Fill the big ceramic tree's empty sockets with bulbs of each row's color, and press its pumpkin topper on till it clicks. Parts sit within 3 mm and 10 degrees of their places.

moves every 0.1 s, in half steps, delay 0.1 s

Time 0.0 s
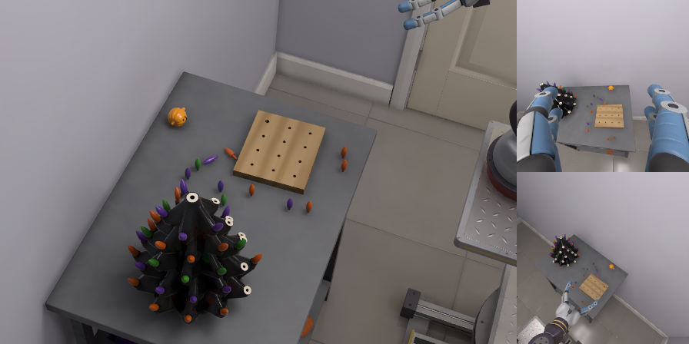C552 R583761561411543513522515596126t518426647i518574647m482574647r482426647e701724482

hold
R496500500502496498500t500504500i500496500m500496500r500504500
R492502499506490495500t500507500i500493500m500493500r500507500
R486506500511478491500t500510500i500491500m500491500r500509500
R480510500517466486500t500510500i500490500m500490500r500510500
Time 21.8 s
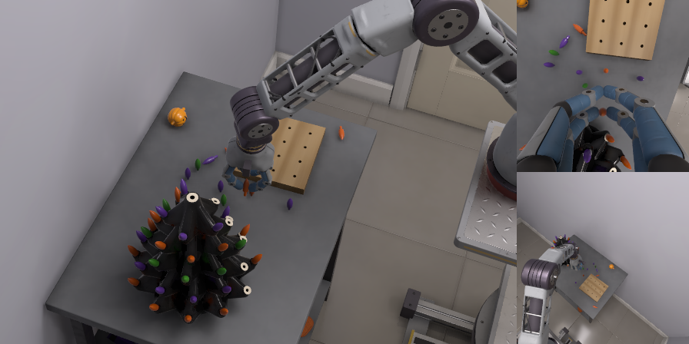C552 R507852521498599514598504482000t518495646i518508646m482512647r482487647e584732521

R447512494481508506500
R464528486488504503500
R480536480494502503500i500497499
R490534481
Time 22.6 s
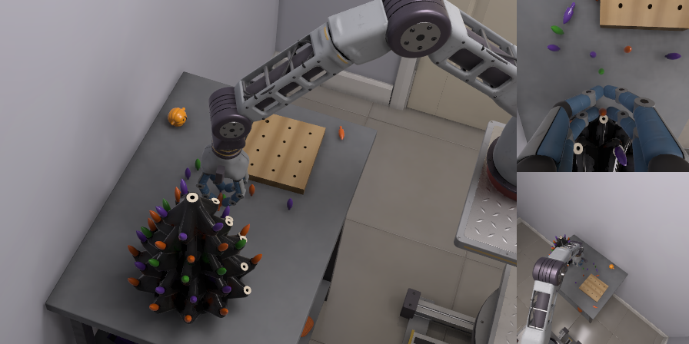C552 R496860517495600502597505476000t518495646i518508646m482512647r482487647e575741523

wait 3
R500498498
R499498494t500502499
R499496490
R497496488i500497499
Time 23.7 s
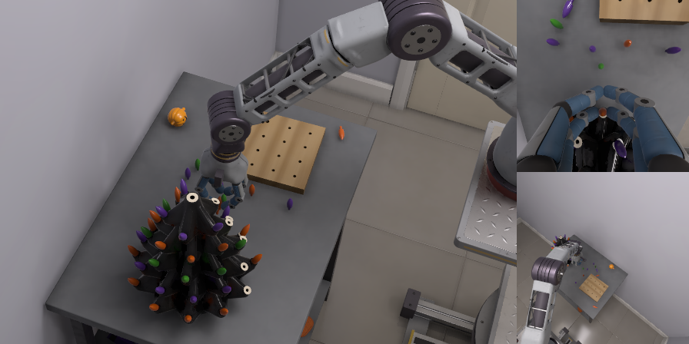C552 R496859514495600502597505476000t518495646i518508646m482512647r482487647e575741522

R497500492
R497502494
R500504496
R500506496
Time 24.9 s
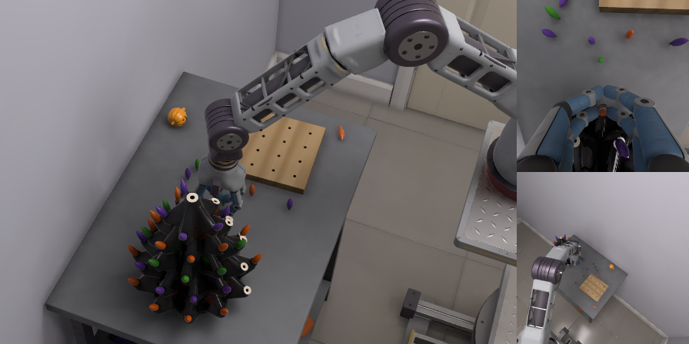C552 R495861511495600502597505476000t518495646i518508646m482512647r482487647e574743520

R500506496
R500506498
R500504498
R498504498
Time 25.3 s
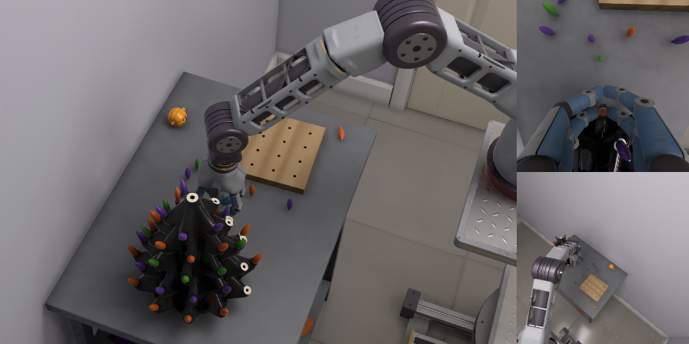C552 R495862510495600502597505476000t518495646i518508646m482512647r482487647e573744520

R500500500
hold
Rt500503499
hold
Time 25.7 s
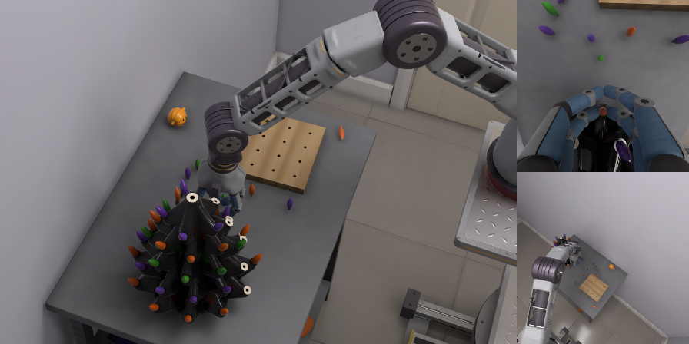C552 R495862510495600501597505476000t518495646i518508646m482512647r482487647e573744520

hold
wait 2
Rt500498499i500500499m500497498r500503498
Rt500490500i500507500m500503499r500497499
Rt500486500i500511500m500507499r500494499
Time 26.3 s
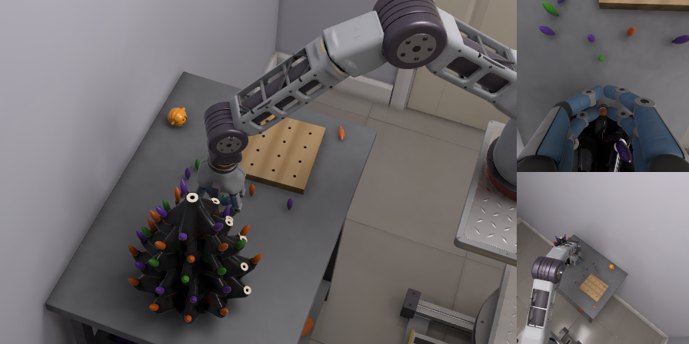C552 R495862510495600502597505476000t518494646i518508646m482512647r482487647e573744520

Ri500511501m500508500r500493500
hold
Ri500503500m500502500r500498500
hold
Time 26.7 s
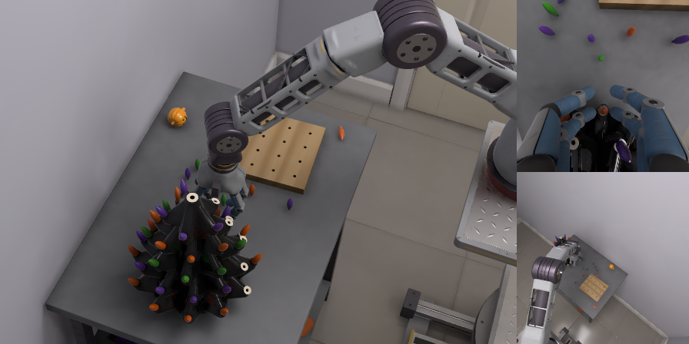C552 R495862510495600502597505476022t518481646i518519647m482519646r482480646e573744520

R500498500
R501490506
R503480512
R508466521
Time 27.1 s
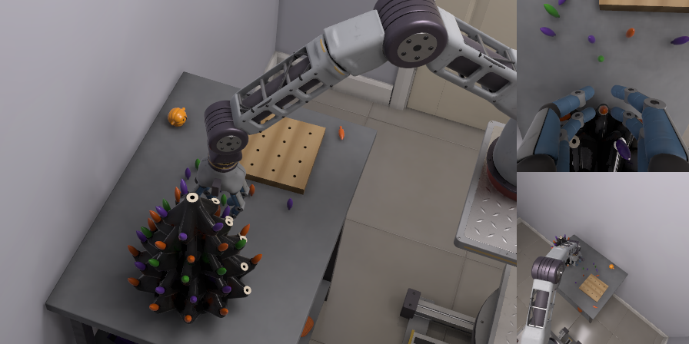C552 R495861511495600502597505476023t518481646i518520646m482520646r482480646e574744520

R513458527504496500500
R516466530510490499500
R519486530514484498500
R524502532520478500500
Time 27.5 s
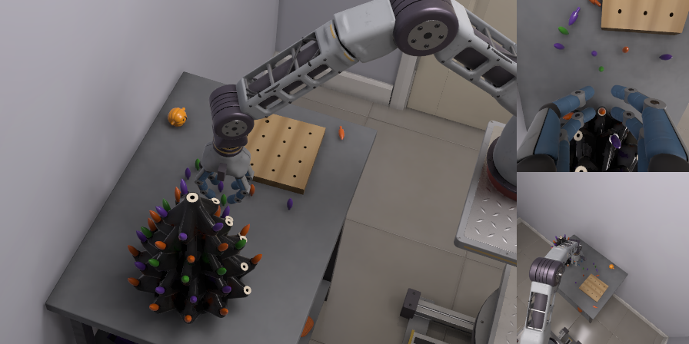C552 R497854516495600505598506480023t518481646i518520646m482520646r482480646e577739522

R528504535524472499500
R530504537526470499500
R531504539526468497500
R530506537526468497500
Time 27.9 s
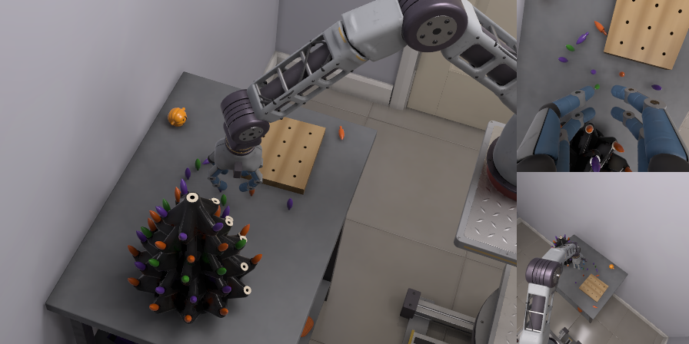C552 R503855524493598520600507500023t518481646i518520646m482520646r482480646e580736521

R528508537526468497500
R528506537524472497500
R526506535522474498500
R521514528516478498500
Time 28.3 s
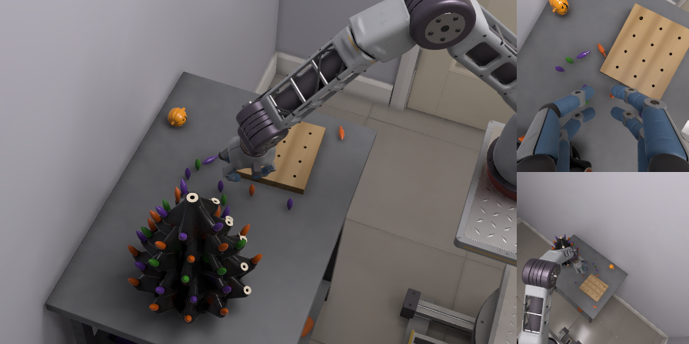C552 R509856532490593534597503522023t518481646i518520646m482520646r482480646e583733520

R514528519512484499500
R507540509
R502544504
R500536502
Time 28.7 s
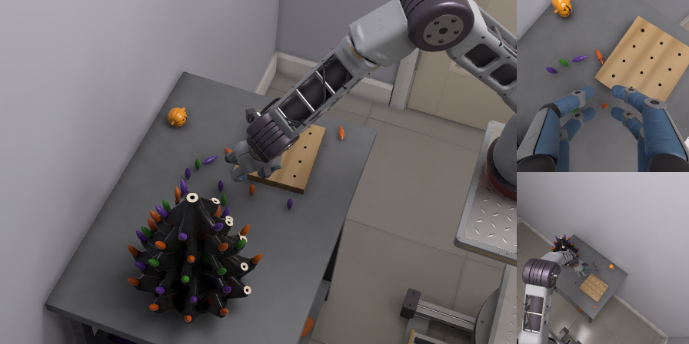C552 R511862535487591540595500531023t518481646i518520646m482520646r482480646e582734520

R500522500
hold
hold
R500500500
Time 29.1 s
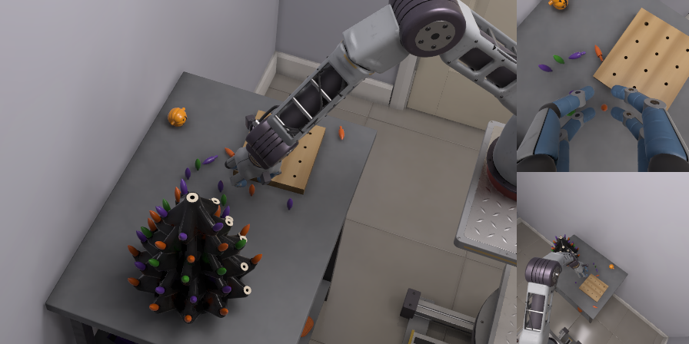C552 R511866536487591540595500531023t518481646i518520646m482520646r482480646e579737520

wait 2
R500506500
R500514502
R502526502
R502532502
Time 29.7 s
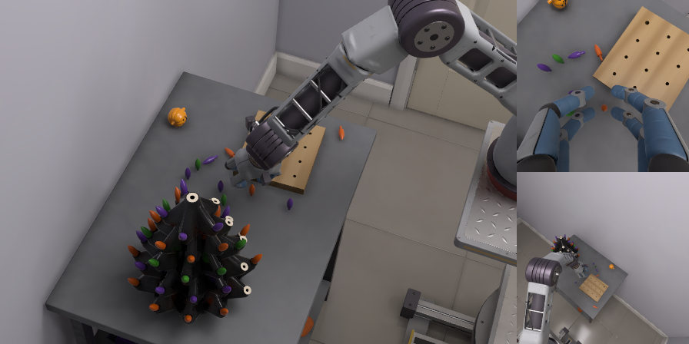C552 R511867536487591540595500531023t518481646i518520646m482520646r482480646e579737520

R500534500
R500528500
R500518500
R500510500
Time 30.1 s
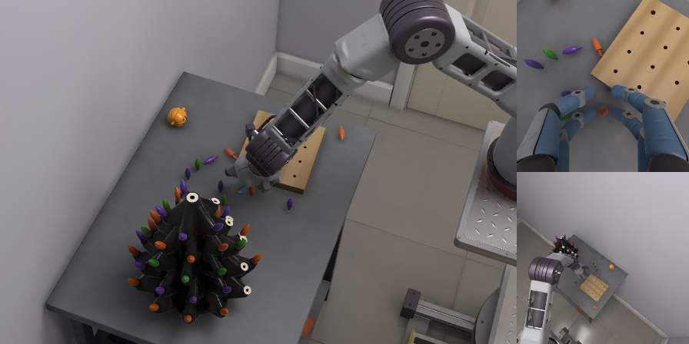C552 R511874536487591540595500531023t518481646i518520646m482520646r482480646e576741519

hold
hold
hold
R500500502
R500500504
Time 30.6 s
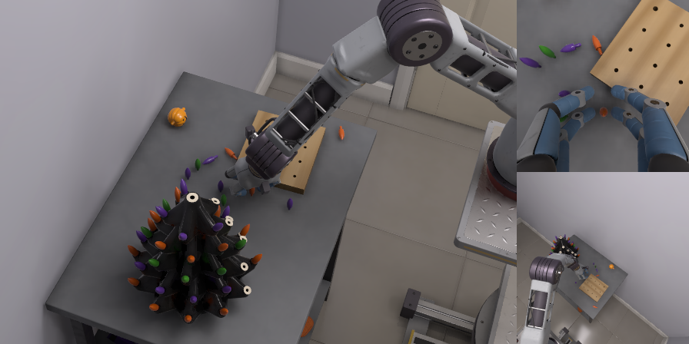C552 R511875536487591540595500531023t518481646i518520646m482520646r482480646e575742519

hold
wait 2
Rt500503500i500497500m500498500r500503500
Rt500504500i500495500m500496500r500504500
Rt500504500
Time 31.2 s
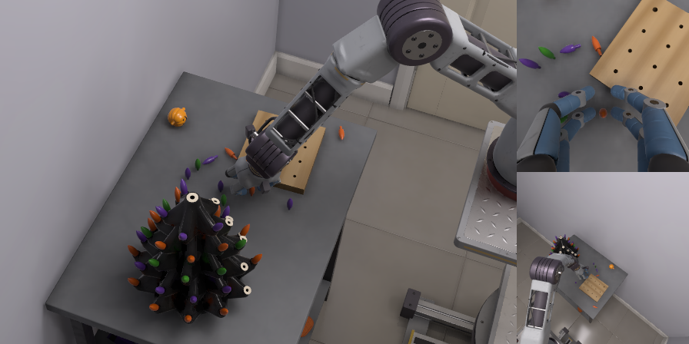C552 R511875536487591540595500531020t518482646i518519646m482519646r482481646e575742519

Rt500504500i500495500m500496500r500504500
Rt500504500i500495500m500496500r500504500
Rt500504500i500495500r500504500
Rt500504500i500495500m500496500r500504500
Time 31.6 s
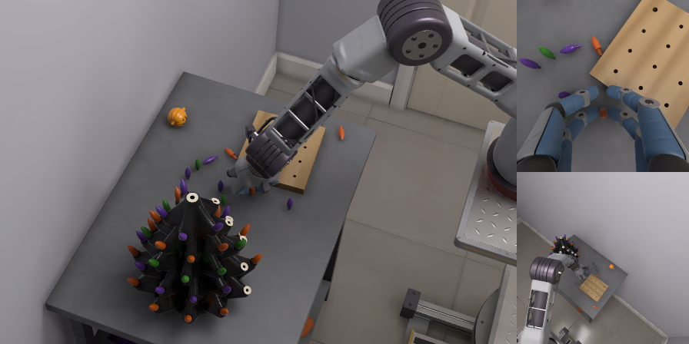C552 R511875536487591540595500531009t518487646i518513647m482514646r482486646e575742519

Rt500504500i500495500m500501500r500499500
Rt500504500i500495500m500501500r500499500
Rt500504500i500495500
Rt500502500i500498500r500501500
